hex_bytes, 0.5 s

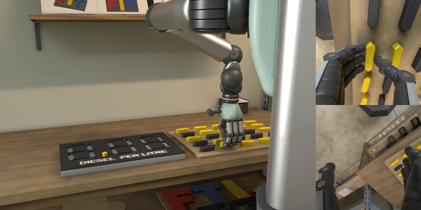R 587 148 951, 0 100 0, -96 0 29, 126, tips 0 -75 145, 23 74 147, 0 74 147, -23 74 147. L 255 386 1065, -1 100 -1, -33 0 94, 15, tips 0 19 145, 23 -13 146, 0 -14 147, -23 -14 147. Base. Camera 425, 0 23 97, 100 1 0

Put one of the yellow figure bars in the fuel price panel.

8058007FE800800800000800800800800800800800800800800800800BAE9545C8800800800FFF80078F7D88008567E58008537E38008547E5800800800
